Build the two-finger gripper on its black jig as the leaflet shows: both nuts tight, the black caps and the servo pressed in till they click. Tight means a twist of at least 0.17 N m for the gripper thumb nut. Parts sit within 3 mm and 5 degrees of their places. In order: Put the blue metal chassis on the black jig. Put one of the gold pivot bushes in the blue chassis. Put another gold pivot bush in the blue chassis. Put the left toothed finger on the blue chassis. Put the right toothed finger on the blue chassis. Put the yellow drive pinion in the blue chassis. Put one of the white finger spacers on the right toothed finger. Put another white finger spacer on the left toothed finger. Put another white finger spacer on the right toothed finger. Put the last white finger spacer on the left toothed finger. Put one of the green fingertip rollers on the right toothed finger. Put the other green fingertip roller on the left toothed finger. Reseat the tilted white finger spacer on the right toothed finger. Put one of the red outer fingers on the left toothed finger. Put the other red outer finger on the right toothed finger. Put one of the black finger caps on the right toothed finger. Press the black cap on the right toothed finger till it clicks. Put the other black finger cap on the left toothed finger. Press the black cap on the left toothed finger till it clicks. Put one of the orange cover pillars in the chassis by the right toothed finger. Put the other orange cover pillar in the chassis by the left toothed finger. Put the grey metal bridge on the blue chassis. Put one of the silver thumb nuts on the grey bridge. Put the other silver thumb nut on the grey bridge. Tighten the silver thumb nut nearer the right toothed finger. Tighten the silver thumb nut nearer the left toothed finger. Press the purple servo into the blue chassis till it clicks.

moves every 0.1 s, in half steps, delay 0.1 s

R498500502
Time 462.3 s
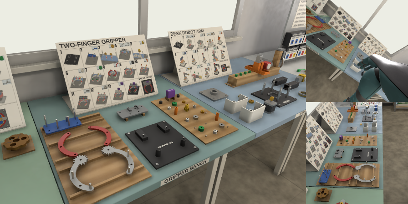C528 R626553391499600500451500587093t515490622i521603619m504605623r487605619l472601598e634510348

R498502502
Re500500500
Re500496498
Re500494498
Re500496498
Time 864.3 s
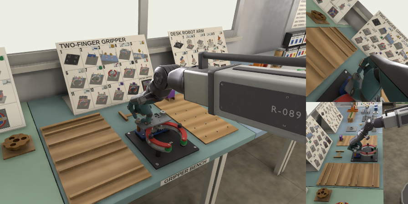C528 R494610418500600500422500563008t515528604i519569605m507534579r492530571l483531563e532555385

R501500504499466504500t502499500i499500501m500502506r499501503l500501506
R500500502498490502500i500498500r500501503
Rr500501502l500501502
Rl500501502
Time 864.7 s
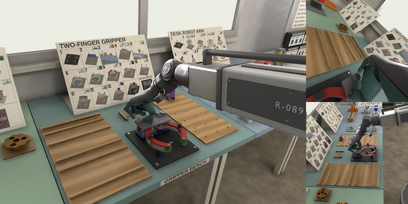C528 R494610418499600500409499542011t517526604i517570605m507536586r492531577l482532569e533555390

Rt500503500i500497500m499500501
Rt500504500i500495500
Rt500504500
Ri501495499
Rt500502500i500500499
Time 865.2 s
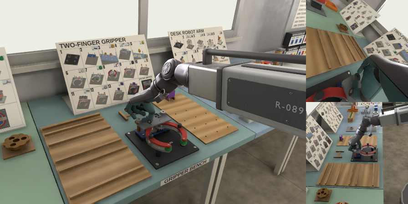C528 R494610418499600500409499542005t517530604i518566605m506536587r491531578l482533570e533555390

Rt500502500
Rt500502500i500501500
Rt500503500
Rt501500500
Rt501502498i501495498m500500499r500500498l501500499
Rm501499497r500499497l501499498
Rt500503498r500499497
Ri500497499m500499497r500499497
Rt500504498l501500499
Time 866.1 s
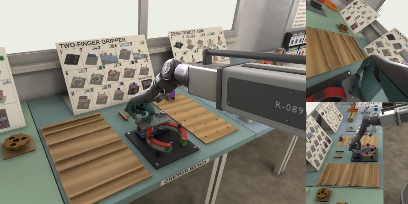C528 R494610418499600500409499542002t518533604i518564604m506535583r492530575l482531568e534555390

hold
R502502502500516500500
R502502500500542500500t500504498
R500502498500560500500
R500502500500566500500
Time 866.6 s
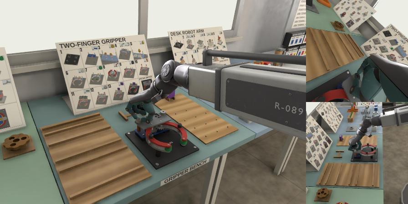C528 R494610418499600500420499560001t517533603i518563604m506535583r492530575l483532567e531555383

R500502500500566500500t502504498i501496499m500500499r500500498
R500504500500566498500
R500504502500552498500t502506498i501495499m500499498r500500498l501500499
R500504502502526500500
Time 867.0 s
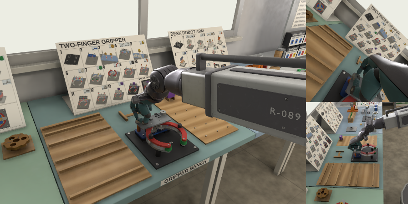C528 R494610418499600500458500591001t516533603i519563604m506535582r492530574l483531567e524555376

Rt502507497i500493498r500500497
Rt503509496i500492497m500500499l500500499
hold
R502504502498512498500t503510496i501491496m500500498r500499498l501500499
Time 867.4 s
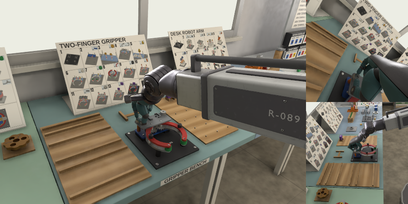C528 R493609418498600501464499593000t516533604i519563604m506534580r492530572l482531565e523555375

R502506502498536498500t503511495i501490495r500499498
R500506502498552498500
R500506500500556500500t505512494i502490495r500500498l501500499
R500506500500542500500
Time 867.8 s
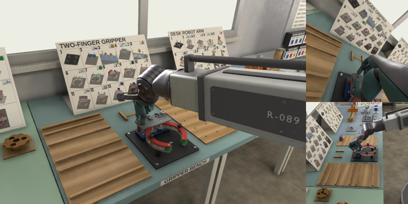C528 R493609418499600500491500600000t514533604i518563604m506534579r492530571l483531564e516555373

R500506502500520498500t506514493i502489495m500499498r499500498
hold
Rt506515492i501488494r500500498l501500499
hold
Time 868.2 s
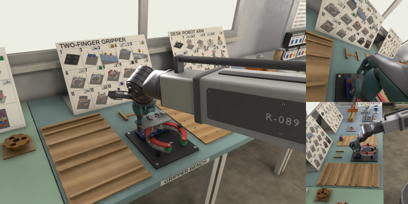C528 R493609418499600501505499600000t514534604i519563604m506533577r492530570l483531563e513555373

R502504500t504508496i501493497r500500499
R502504500498502500500t501500500i501500500r500500501l500500501
R502502502498478500500t500499500
R502504502498436500500i500501500
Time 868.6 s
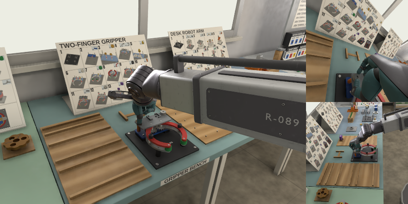C528 R493609418499600500502500600000t514533604i519563604m506533577r492530570l483531562e515555373

R502502502500410500500t500498500i500502500
R502502502500406500500t500498500i500502501
R503502504500408502500t500495500i500505501m500500501
R503502506498408502500t501495500i498506502m500501505r499501503l500500504
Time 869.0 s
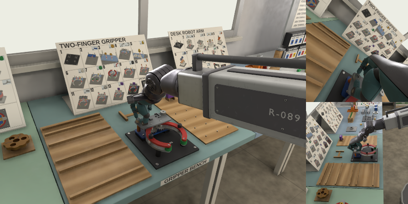C528 R494610417500600500441500581003t514531604i519565604m506533577r492530570l482531563e529555380

R503502506498414502500t502496500m500502507l500501506
R501500504501446504500t503499500i499501501m500503507r499501503l500501506
R501500504500480502500t502500500m500502505r500501503
Rr500501502
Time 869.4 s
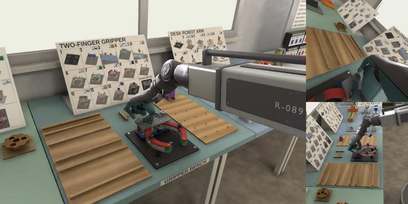C528 R494610418499600500410499543011t516527604i518570606m506535584r491531575l482531568e533555389

R500500502r500500502l500501502
Rt501502500i500498500m500501501l500501502
Rt500505500i500495499
Ri500495499
Rt500503500i500495499
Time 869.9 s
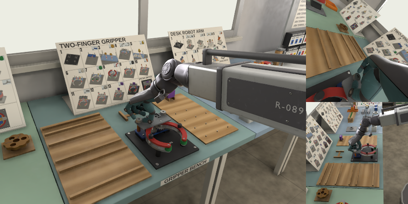C528 R494610418499600500409499542007t517530604i518566605m506536587r491531578l482532570e533555390

Ri499500500
Rt500501500i500501500
Rt500502500
Rt500503500
Rt500499500i500499500
Rt501507496i502490496m500499498r500499498l501500499
Rt502516490i503482489m500498496r500499496l502499496
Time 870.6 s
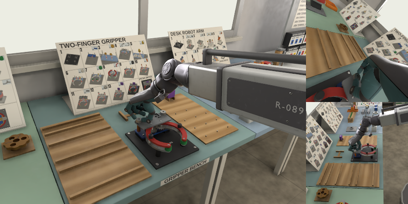C528 R494610418499600500409499542004t517533604i518566605m506537587r491531578l482532570e533555390

Rt503522486i505478485m500498496r500499496
Ri500482487m500498496r500499496l502499496
Rt504523485i498482488m500498496r500499496l502500496
Ri502480487m500499496r500499496l501499496
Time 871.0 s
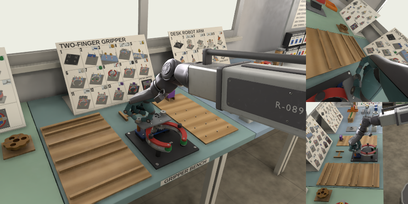C528 R493610417499600500409499542000t514534604i521562603m506534582r492530574l483531565e533555389

Ri503480486m500499496r500499496l501499496
Rt508523484m500499496r500499496l500500496
R505502509500506500500m500499496r500499496
R505502507500528500500m500499496r500499496
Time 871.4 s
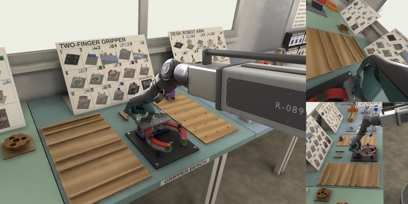C528 R493610417499600500409500542000t513534605i520562604m506533576r492529569l484530560e533555389

R505502507500552500500m501499496r500500496l500501498
R505502507500562500500
R505504507500564500500m500500497r500500497
R507504507500564500500
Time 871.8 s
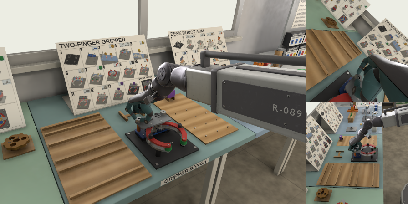C528 R493610417499600499431500572000t513534604i520562604m507532572r492528566l483531557e528555380

R507502507500560500500m500501498r500500497
R509502507500538500500
R511502507502516500500
hold
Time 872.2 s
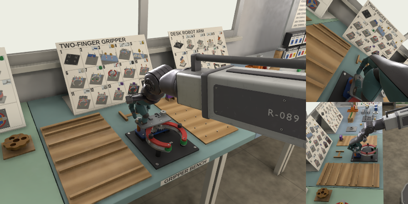C528 R492609417499600500458500591000t511535604i520561604m507532570r492528564l483531556e524555375

hold
R502500502500500500500
hold
R503500504
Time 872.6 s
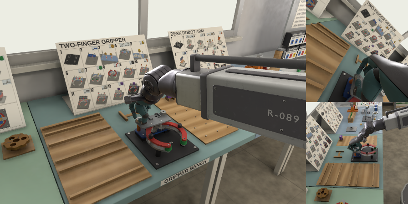C528 R492609417499600501458499591000t511535604i520562604m507533570r492528564l483531556e523555375

hold
R500500502500500500500
hold
hold
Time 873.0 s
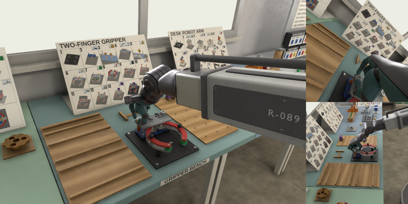C528 R492609417500600501457499590000t511535605i520562604m507533570r492528564l483531556e523555375

hold
Rt509522486
R504500503t504511494i501490494r500500499
R511502507498504502500t501500500i500501500r500500501
R513502508t500499500r499500500
Rr500500499
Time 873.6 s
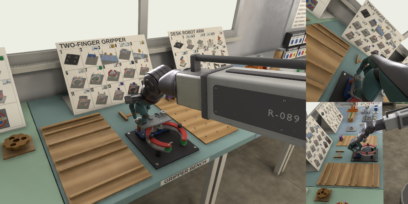C528 R492609417499600500459499591000t511535605i520563604m507533570r492528565l483531557e524555375

R507502505500502500500t499498500i499501500r500500499
Rt500498500i500501500
R502502500t500494500i499505501m500500502r500500501l500500501
Rt503492500i498509501m500501508r500500503l500499505
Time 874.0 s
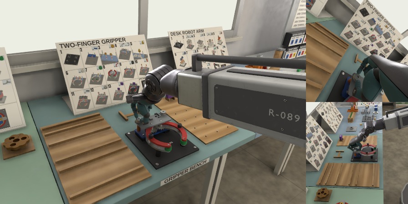C528 R494610418499600500459499591002t511531605i519565604m507533570r492528565l483531557e524555375

Rt505494500i498510501m499501511r499502507l500500509
Ri499504501m499502511r499501507l500500506
Rt503499499i499499500m499503508l500501508
Ri500497500m500502506r500501503l500501506
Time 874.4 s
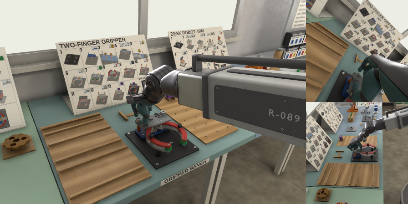C528 R494610418499600500459499591013t516525604i517572605m506535583r491529573l482531565e524555375

Rt501500500i500498500r500501503l500501506
R500498502m500501502r500501502l500501502
R500490502t501500500r500501502l500501502
R500480502
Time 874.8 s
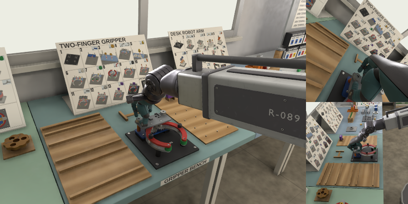C528 R494609418499600500459499591013t517525604i517571605m506536587r492531577l482532569e524554375

R500472502
R500468502
R500476502
hold
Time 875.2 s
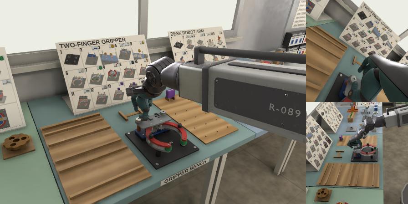C528 R493603418499600500459499591013t517525604i517571605m506536587r492531578l482532570e524549375

R502498502
hold
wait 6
R501500504t500497504i500504505m500503505
Rt503488513i499515513m499516522
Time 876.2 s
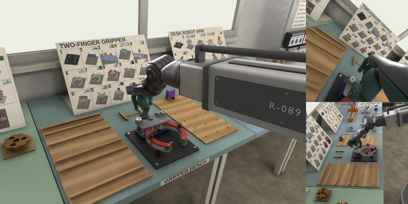C528 R494602418499600500459499591015t517524605i517572607m506537588r492531578l482532570e525549375

Rt501477516i504526513m498536533
Rt499472512i506523507m500553528
Rt498478505i506516501m501550514
Rt497487502m502532503
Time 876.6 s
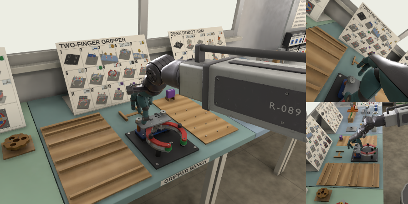C528 R494602418499600500459499591084t518495622i522600620m505590624r492531578l482532570e524549375

Rt498495500i501504499m501515499
Rt498498500
R503498504t499502500i500499501m500499500
R508488515t500505500i500495502m500494500
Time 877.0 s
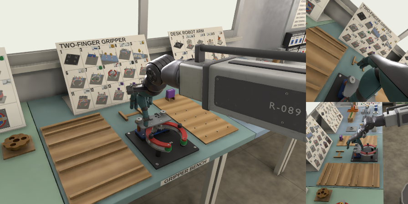C528 R494602418499600500459499591093t515491622i523603619m506604623r492531578l482532570e525549376

R514478530500498500500t500509500i500492503m500491500
R523480553500496500500t500510500i500491503m500489500
R532488574500494500500t500510500i500490502m500489500
R538494586500494500500t500511500i500490502m500489500
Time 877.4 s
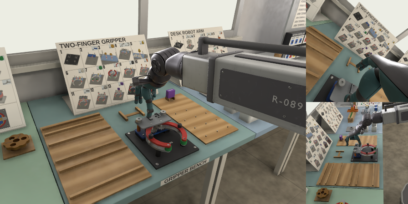C528 R498598429499600500457500590075t515502622i523592622m506591623r492531578l482532570e529546386

R542500591500494500500t500510500i500490501m500489500
R545502595500494500500t500508500i500489500m500489500
R543502595500496500500t500506500i500491500m500489500
R543504595502496500500t500506500i500492500m500495500
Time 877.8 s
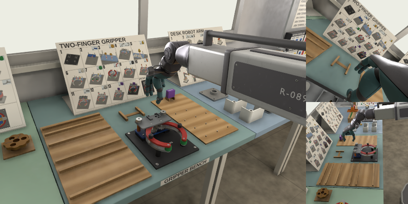C528 R508598449499600499453500588050t515513622i523579623m506577623r492531578l482532570e536546406

R543504595502494500500t500506500i500497500m500495500
R543502595502494500500t500507500i500495500
R543502595502494500500t500501499i500494499m500496499r500500499
R543506593500494500500t501516496i499487498m500489497r500499496l501500498
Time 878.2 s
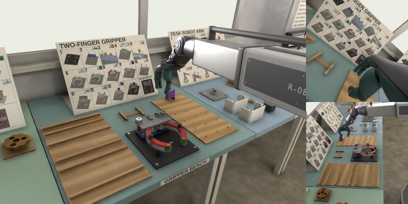C528 R517599471499600500448500586037t516520622i523572623m506572623r492531578l482532570e544547426

R542510591500494500500t499499500i501500500m500501500r499500500l500500501
R537516582502496500500t499499501i501504501m500504501r500500501
R531524568502496500500t499496502r500500501
R520532542i500502500
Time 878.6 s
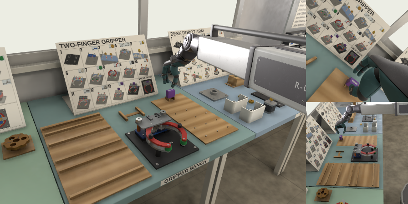C528 R525603489499600499445500583035t515522622i524572623m506572623r491531578l482532570e551550445

R509534519t500501500
R503520506
hold
R500500498500498500500
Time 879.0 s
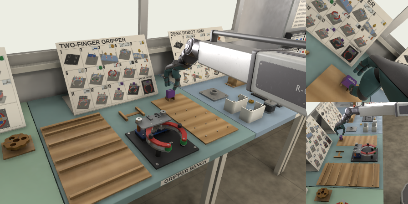C528 R526607491499600500444500583034t515523622i524572623m506572623r491531578l482532571e552554447

hold
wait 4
R500502502
R500514500500502500500
R500526498500504500500
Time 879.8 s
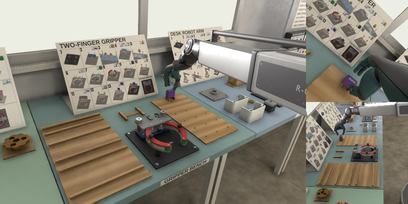C528 R526608491499600500444500583034t515523622i524572623m506572623r491531578l482532571e552555447

R500528500
R500524500
R500514500
hold
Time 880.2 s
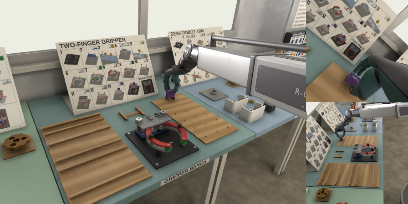C528 R526613491499600499445500584034t515523622i524572623m506572623r491531578l482532571e552560447

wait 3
Rt500502500i500499500m500498500
Rt500506500i500495500m500495500
Ri500492500m500492500
Rt500505500i500495500m500495500
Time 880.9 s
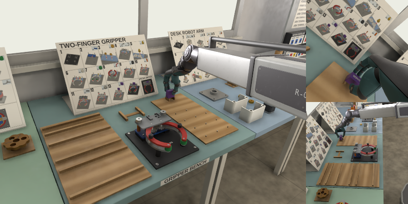C528 R526613491499600500445500584025t515528622i524567623m506567623r491531578l482532570e552560447

Rt500505500i500495500m500495500
Rt500501500i500498500m500499500
Rt500505498i499497499m500497499r500500498l501500499
Rt501512496i499494499m500494498r500499496l501500497
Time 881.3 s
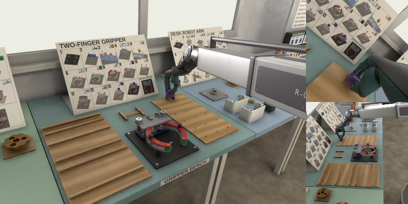C528 R526613491499600500445500584018t515531622i524564623m506564623r491531578l482532570e552560447

Rt502518493i499491498m500491496l502499496
Rr500499496l502499496
R500496500i499490498m499491497r500499496l502500496
R500482500r500499496l501499496
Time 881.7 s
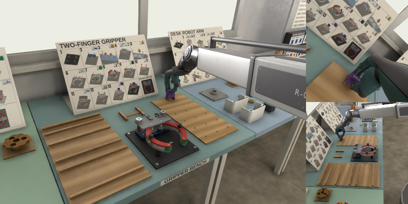C528 R526613491499600500445500584015t515533621i524563623m507563622r492530574l483531565e552560447

R500466500r500499496l501499496
R496450488t502517494i498492498r500499496l501499496
R490440473t502517494r500499496
R483444450t502516494r500499496l500500498
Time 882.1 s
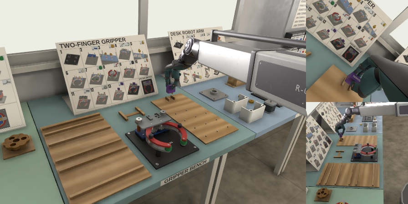C528 R525603488499600500445500584015t515532622i523562623m506562623r492529569l484530560e551551443

R476456427i499493498m500493497r500499496
R472468413t502515495r500500496l500501499
R470480407l500501499
R470486407r500500497
